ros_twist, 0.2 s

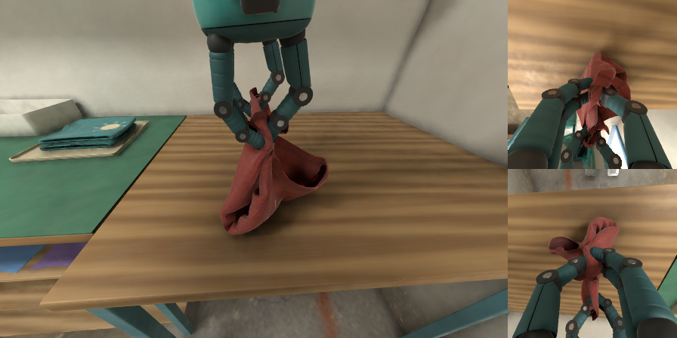R 384 -8 175, 11 -7 -99, -7 99 -8, 0, tips 0 -11 145, 12 4 146, -12 6 148. L 492 1 176, -5 -8 -100, 8 -99 7, 0, tips 0 10 146, 12 -6 147, -12 -5 147. Base. Head 0 36. Camera 196 0 254, 81 0 -58, 0 -100 0

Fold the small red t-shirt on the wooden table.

right_twist: {linear: {x: -0.003, y: 0.073, z: -0.070}, angular: {x: -0.11, y: 0.02, z: -0.04}}
right_gripper: {position: 0.000}
right_thumb: {thumb_x: 0.000, thumb_y: 0.000, thumb_z: 0.000}
right_index: {index_x: 0.000, index_y: 0.000, index_z: 0.000}
right_middle: {middle_x: 0.000, middle_y: 0.000, middle_z: 0.000}
left_twist: {linear: {x: -0.008, y: 0.072, z: -0.071}, angular: {x: -0.12, y: -0.01, z: 0.00}}
left_gripper: {position: 0.000}
left_thumb: {thumb_x: 0.000, thumb_y: 0.000, thumb_z: 0.000}
left_index: {index_x: 0.000, index_y: 0.000, index_z: 0.000}
left_middle: {middle_x: 0.000, middle_y: 0.000, middle_z: 0.000}
cmd_vel: {linear: {x: 0.000, y: 0.000}, angular: {z: 0.00}}
head: {pan: 0.00, tilt: 0.00}
